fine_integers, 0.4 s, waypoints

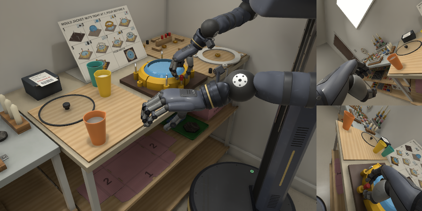R 343 -106 889, 0 1 -100, 98 21 0, 23, tips 15 28 125, 23 65 125, 6 66 125, -10 41 65, -22 40 59. L 374 354 992, 50 7 -87, -86 -11 -50, 44, tips 15 -18 124, 21 -76 125, 4 -77 125, -12 -77 121, -27 -78 109. Base. Camera 291 866 1396, 13 -82 -56, -99 -15 -1
34341,-10623,88902,-19658,-24447,-76,2291,1470,2776,12465,2337,6542,12523,644,6591,12547,-977,4081,6541,-2191,3974,5871,37404,35426,99233,-20364,17826,-4797,4356,1472,-1798,12399,2071,-7639,12529,370,-7668,12490,-1231,-7684,12143,-2735,-7844,10945,0,0,0

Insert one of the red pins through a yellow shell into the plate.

34354,-10620,90088,-19675,-24422,-113,2119,1476,3019,12466,2335,6337,12523,645,6345,12545,-977,3981,6628,-2092,3875,5975,37398,35422,99233,-20364,17826,-4796,4381,1484,-1774,12400,2071,-7646,12531,367,-7673,12486,-1228,-7690,12139,-2731,-7851,10938,3,-1,5
